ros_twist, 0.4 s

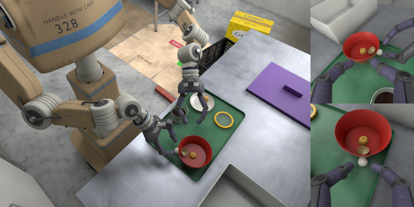R 564 -49 42, 59 27 -76, 42 -91 0, 31, tips 0 -24 146, 0 24 147. L 568 50 101, 58 -58 -57, -77 -63 -14, 30, tips 0 23 146, 0 -23 147. Base. Camera 713 -317 734, -38 43 -82, 75 67 1

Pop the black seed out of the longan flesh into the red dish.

right_twist: {linear: {x: 0.033, y: 0.013, z: -0.050}, angular: {x: -0.01, y: 0.02, z: 0.02}}
right_gripper: {position: 0.025}
right_thumb: {thumb_x: 0.000, thumb_y: 0.011, thumb_z: 0.000}
right_index: {index_x: 0.000, index_y: -0.013, index_z: -0.002}
left_twist: {linear: {x: 0.000, y: 0.001, z: 0.000}, angular: {x: 0.00, y: 0.00, z: 0.00}}
left_gripper: {position: 0.030}
left_thumb: {thumb_x: 0.000, thumb_y: 0.000, thumb_z: 0.000}
left_index: {index_x: 0.000, index_y: 0.000, index_z: 0.000}
cmd_vel: {linear: {x: 0.000, y: 0.000}, angular: {z: 0.000}}
